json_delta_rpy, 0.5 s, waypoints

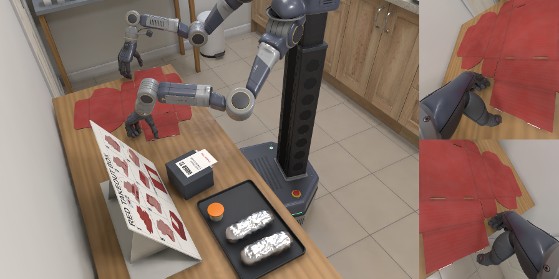R 606 -278 23, -13 -14 -98, 69 70 -19, 76, tips 15 1 124, 21 92 125, 4 92 125, -12 93 122, -28 94 107. L 603 197 22, -13 13 -98, -70 69 19, 75, tips 15 -1 124, 21 -91 125, 4 -91 125, -12 -93 122, -28 -94 107. Base. Camera 558 1266 916, -13 -73 -67, -97 24 -6

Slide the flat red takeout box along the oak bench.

{"right": {"position": {"x": -16.5, "y": 19.0, "z": -1.1}, "rotation": {"roll": -0.6, "pitch": 0.9, "yaw": 0.0}, "thumb": {"thumb_x": 0.1, "thumb_y": -0.3, "thumb_z": -0.2}, "index": {"index_x": 0.1, "index_y": -0.1, "index_z": 0.2}, "middle": {"middle_x": -0.1, "middle_y": 0.4, "middle_z": 0.2}, "ring": {"ring_x": 0.0, "ring_y": -0.2, "ring_z": 0.0}}, "left": {"position": {"x": -16.8, "y": 21.2, "z": 0.3}, "rotation": {"roll": 1.0, "pitch": 0.6, "yaw": 0.0}, "grip": 0.80, "thumb": {"thumb_x": 0.2, "thumb_y": 0.0, "thumb_z": 0.0}, "index": {"index_x": 1.0, "index_y": -2.0, "index_z": 0.0}, "middle": {"middle_x": 0.1, "middle_y": -1.3, "middle_z": 0.2}, "ring": {"ring_x": 0.0, "ring_y": -0.3, "ring_z": 0.0}}, "base": {"forward": 0.1, "left": -0.1, "turn_left": 0.0}}
